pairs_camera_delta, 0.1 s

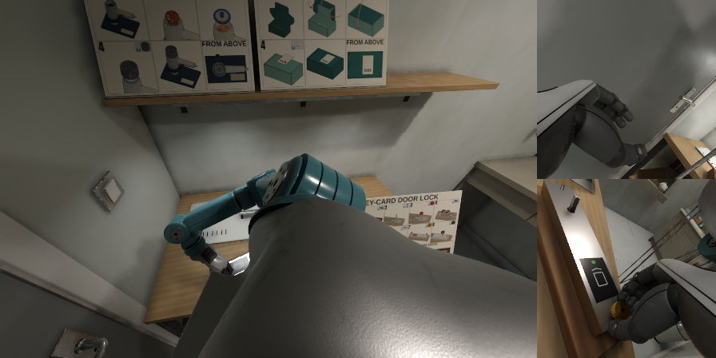R -163 320 618, 0 76 65, 85 34 -40, 29, tips 15 25 124, 24 69 125, 6 69 125. L -158 668 150, -10 -50 86, 99 -6 8, 38, tips 15 -20 124, 21 -74 125, 4 -74 125. Base. Head -76 40. Camera 1556, 0 -76 -65

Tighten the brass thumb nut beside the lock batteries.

R: position x=+0 y=+0 z=+0 grip=-1 thumb thumb_x=+0 thumb_y=+0 thumb_z=+0 index index_x=+0 index_y=+0 index_z=+0 middle middle_x=+0 middle_y=-1 middle_z=+0 | L: position x=+0 y=+0 z=+0 grip=+1 thumb thumb_x=+0 thumb_y=+1 thumb_z=+0 index index_x=+0 index_y=+0 index_z=+0 middle middle_x=+0 middle_y=+0 middle_z=+0 | base forward=+0 left=+0 turn_left=+0.0
